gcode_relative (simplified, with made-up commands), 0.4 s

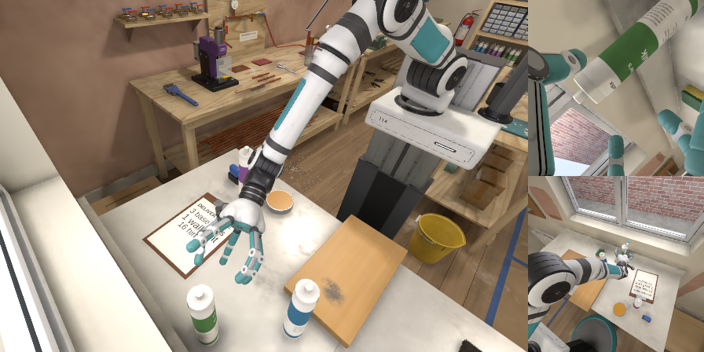R 798 -51 201, 82 37 -43, -41 91 0, 93, tips 0 -55 147, 113 -37 129, 32 44 146, -32 44 146, -113 -37 129. Camera 957 178 708, -56 -49 -67, -71 71 7

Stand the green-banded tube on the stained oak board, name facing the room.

G91 G1 X48.9 Y14.8 Z-16.9 A-0.5 B-0.1 C0.0 S72.4
M100 (thumb) 0.0 7.2 0.1
M100 (middle) -3.2 -4.3 0.1
M100 (ring) 3.2 -4.3 0.1
